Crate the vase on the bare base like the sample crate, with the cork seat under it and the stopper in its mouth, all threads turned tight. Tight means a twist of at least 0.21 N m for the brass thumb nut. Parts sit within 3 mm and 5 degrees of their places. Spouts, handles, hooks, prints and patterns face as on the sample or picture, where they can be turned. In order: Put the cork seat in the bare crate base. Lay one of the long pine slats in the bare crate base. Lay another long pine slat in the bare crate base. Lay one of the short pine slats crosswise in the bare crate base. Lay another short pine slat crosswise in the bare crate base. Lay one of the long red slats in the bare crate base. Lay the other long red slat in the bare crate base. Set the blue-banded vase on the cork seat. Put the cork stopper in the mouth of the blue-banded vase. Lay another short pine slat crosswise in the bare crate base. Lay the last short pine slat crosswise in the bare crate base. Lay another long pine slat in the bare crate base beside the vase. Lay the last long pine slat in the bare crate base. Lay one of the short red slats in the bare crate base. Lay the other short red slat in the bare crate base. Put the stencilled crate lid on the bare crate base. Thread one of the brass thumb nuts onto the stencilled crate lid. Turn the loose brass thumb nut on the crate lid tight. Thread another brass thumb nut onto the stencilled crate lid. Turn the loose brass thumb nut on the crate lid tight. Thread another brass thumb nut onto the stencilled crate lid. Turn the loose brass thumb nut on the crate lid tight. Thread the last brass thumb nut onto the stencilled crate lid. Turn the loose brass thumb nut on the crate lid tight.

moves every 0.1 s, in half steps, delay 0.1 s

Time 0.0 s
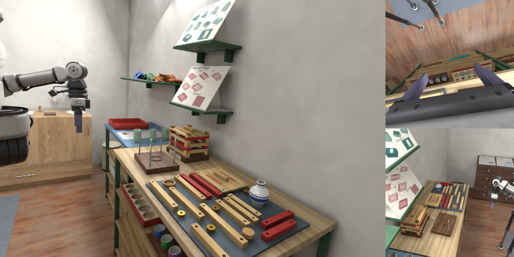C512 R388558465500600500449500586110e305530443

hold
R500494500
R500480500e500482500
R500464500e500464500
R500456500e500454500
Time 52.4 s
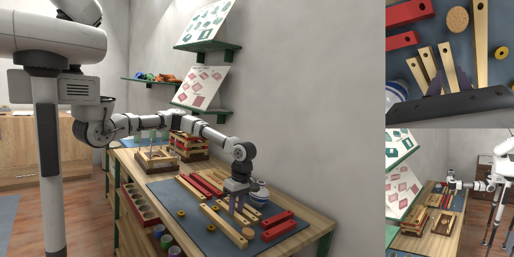C512 R552614424501600500417501445034e486544486

R498524501500500500480
R500514500
R500506500
hold
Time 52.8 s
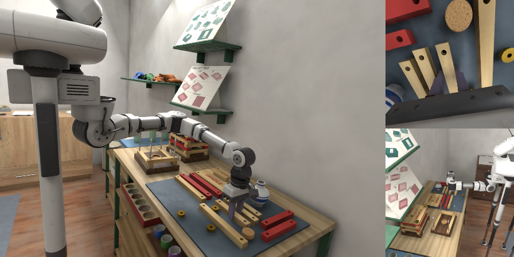C512 R552618424501600500417501445023e487546486

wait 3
R498484501
R496464506
R485444524500494500500
R467438545500486500500
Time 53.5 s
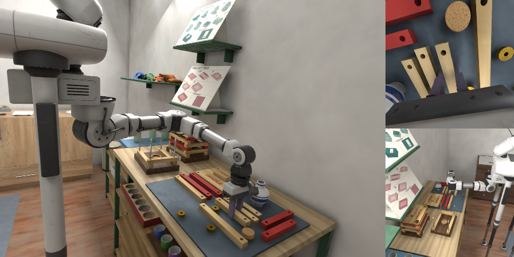C512 R552615425501600500417501445023e486544487

R451442568500478500500
R441456583500474500500
R435462590501472502500e406482559
R435464590499472503500
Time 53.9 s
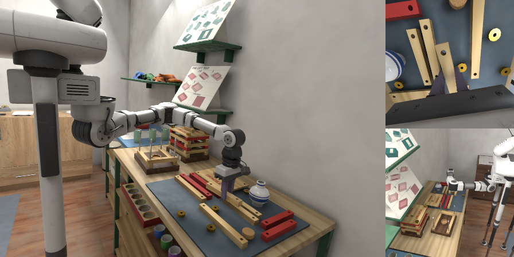C512 R541603440501600500427501432023e468537500

R435464590499472503500
R436464592500474500500
R435464590500474500500
R435464590501472502500
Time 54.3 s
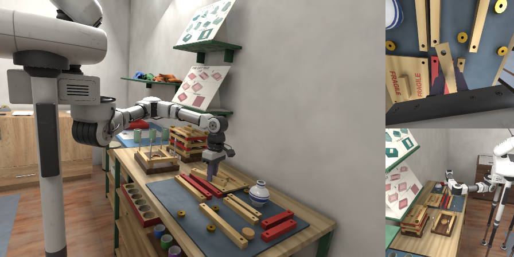C512 R529596456501600500440500420023e452534506

R435464590501472502500
R437464589500472500500
R435462590500472500500
R435462590501472502500
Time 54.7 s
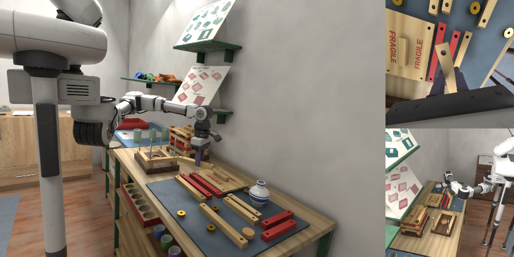C512 R514588477501600500459500409023e425529510

R435464590501472502500
R435464590500472500500e417494491
R435464590500472500500
R435464590500474500500
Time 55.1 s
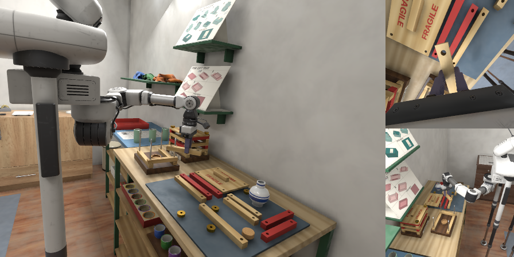C512 R502581494501600500476500403023e411527509

R436466592501474502500
R436466592501472502500
R436470592501472502500
R433476591502472499500
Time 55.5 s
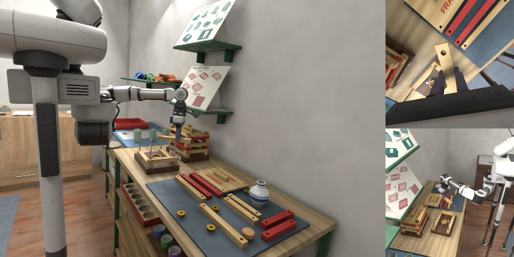C512 R486573515501600500498500400023e395525504

R432482594502472499500
R432486594500470500500
R432490594501470502500
R433492595501472502500
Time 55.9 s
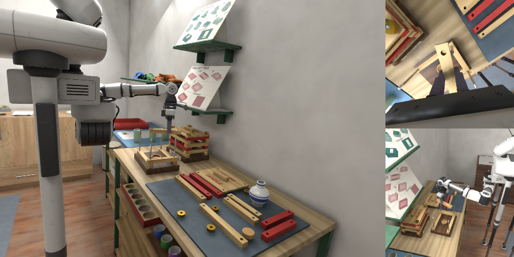C512 R474569532501600500516500401023e389524502

R433492595501472502500
R432492594500472500500
R435500590502472499500
R441510583503474501500
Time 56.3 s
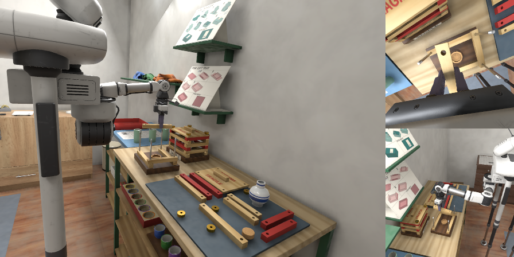C512 R458567554501600500539500408023e386524501

R460522557501482502500
R481528530501492502500
R495522509502498499500
hold
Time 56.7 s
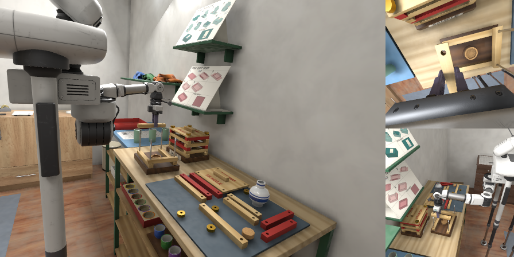C512 R451572565500600500548500412023e386527501

R500500500
hold
hold
R500502500
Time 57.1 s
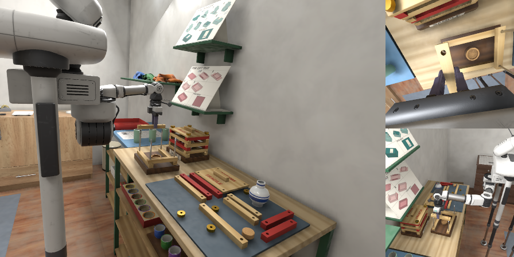C512 R450572565501600501549501413023e386527501

R500506500
R500512500
R500514500
hold
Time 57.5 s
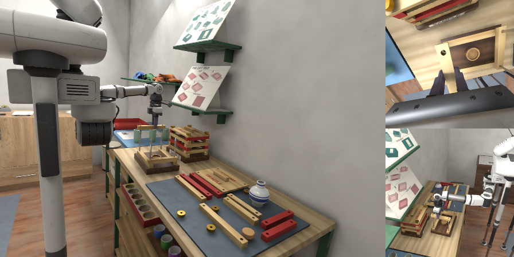C512 R450574565501600501548501413023e386528501

hold
R502500499
hold
R500502500
R500514500
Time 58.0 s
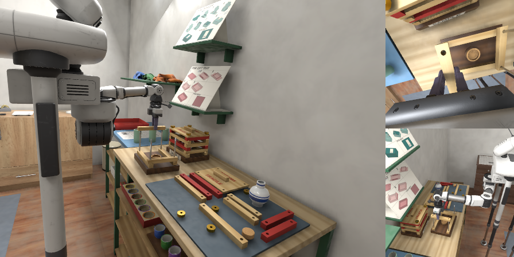C512 R451575565501600501549501413023e386528501

R500530500
R500556500
R500576500
R500588500
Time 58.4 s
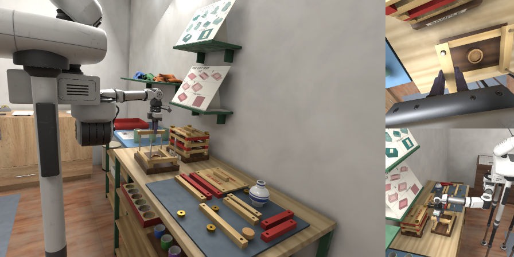C512 R451585565500600501548501413023e385533502

R500590500
R500584500
R498572501
R500548500
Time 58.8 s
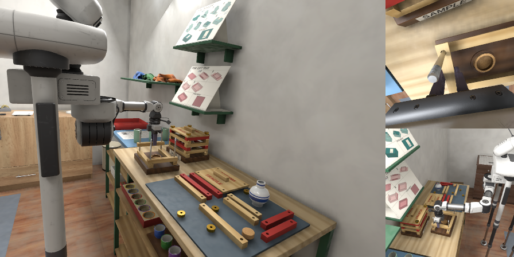C512 R450603565501600501549500413023e384541502

R499528498500500500511
R500510500
hold
hold
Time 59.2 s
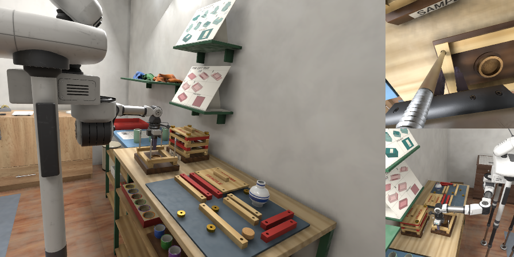C512 R450606565501600501549501413030e384543503

hold
hold
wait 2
R500482500
R501464497e500488500
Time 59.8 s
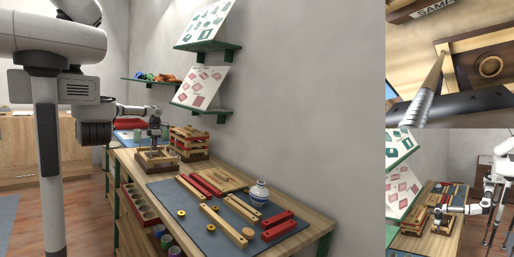C512 R450605565500600501549500413034e384543503

R508442488500506500500e499476498
R519432474500512500497e502468499
R537432451500524500500e498468496
R552442431500534500500
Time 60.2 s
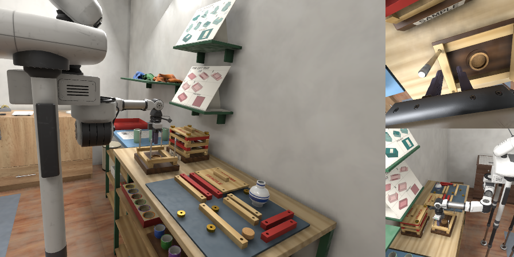C512 R453594561501600501543501410034e384539502

R559452421500538500500
R562452418498540501500
R561450416498540501500
R562450418498540501500
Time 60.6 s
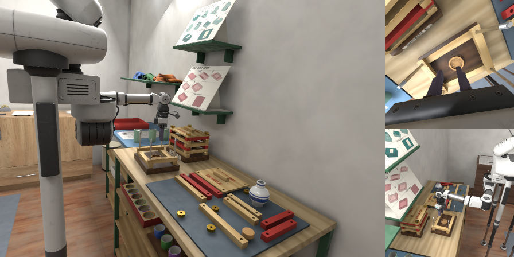C512 R466583545500600501517501401031e385533502

R560452419500540500500
R560456419500540500500
R554466428498536501500
R546480440498530501500
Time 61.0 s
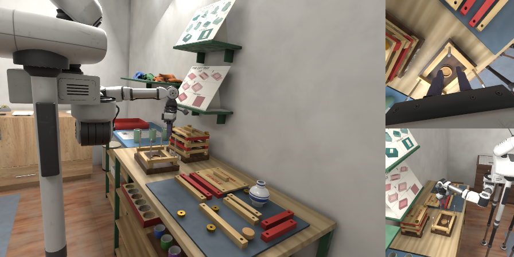C512 R478574528500600501488501401031e390527503

R533492457499522498500
R526500465499516498500
R534514454500522500500
R549528437500530500500
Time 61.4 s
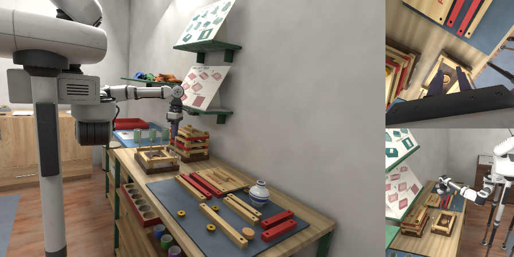C512 R485572518501600501473501404031e395526505

R556540425498536501500
R558548419498540501500
R559552417500540500500
R562554418500540500500
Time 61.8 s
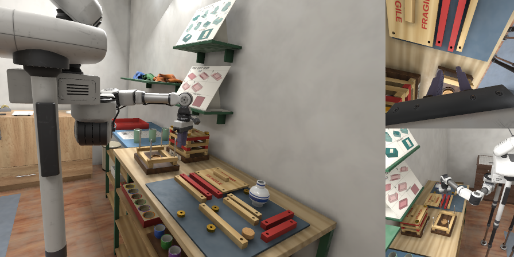C512 R497581503500600500448500415031e405529508

R562554418499540498500
R560556419499540498500
R556560423500538500500e579536506
R551562432500532500500
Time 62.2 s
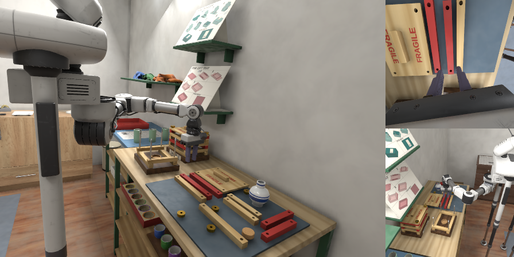C512 R511594484500600501424501435031e424536511

R534556454500522500500
R516544477499512498500
R504524494
hold
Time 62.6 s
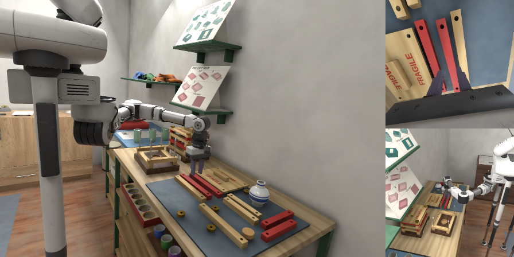C512 R515603478500600501417501444031e431540511

hold
hold
R500514500
R499528498
R499542498
